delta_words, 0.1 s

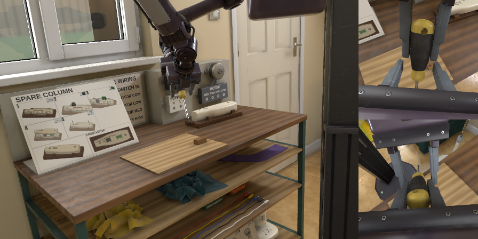R -13 176 1147, 13 70 -70, -99 3 -15, 33. L -8 200 1123, -12 75 65, 98 0 18, 55. Base. Camera 1182, -2 26 97, 100 8 0

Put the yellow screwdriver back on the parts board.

R right 0 tipaway 0 close 32 L left 1 tipaway 0 close 40 B500500500
